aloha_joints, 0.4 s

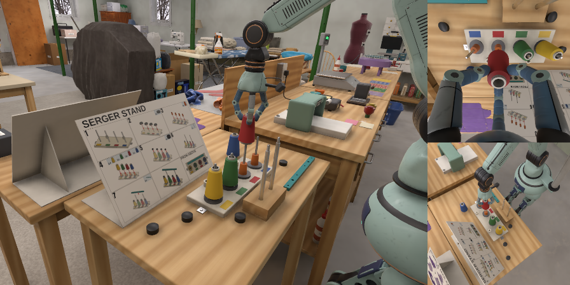R joints -11 16 103 -1 54 -52, 452 90 232, 0 1 -100, 44 90 1, 34, tips 0 -25 145, 22 12 146, -22 12 145. Torso joints 280. Camera 38 811 505, 55 -73 -41, -78 -62 5
[-0.193, 0.272, 1.794, -0.023, 0.942, -0.905, 0.24, 0.000, -0.025, 0.145, 0.022, 0.012, 0.146, -0.022, 0.012, 0.145, 0.280]

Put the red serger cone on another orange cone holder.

[-0.191, 0.283, 1.804, -0.023, 0.920, -0.907, 0.14, 0.000, -0.014, 0.141, 0.006, 0.003, 0.138, -0.006, 0.003, 0.138, 0.280]
